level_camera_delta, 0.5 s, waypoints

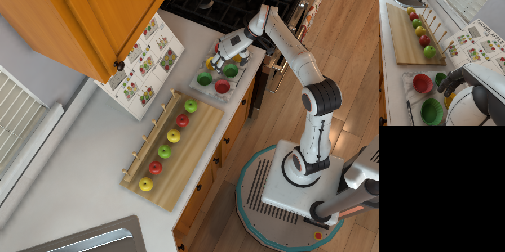R 71 1386 799, -3 100 -1, -97 -3 -26, 80, tips 21 14 177, 34 116 178, 9 116 178, -14 58 88, -31 55 80. Base. Camera 1460, -8 93 35, 100 8 0

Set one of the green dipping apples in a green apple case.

R428460434500505498498t500502500i500499500m500500500r500499505l501500504
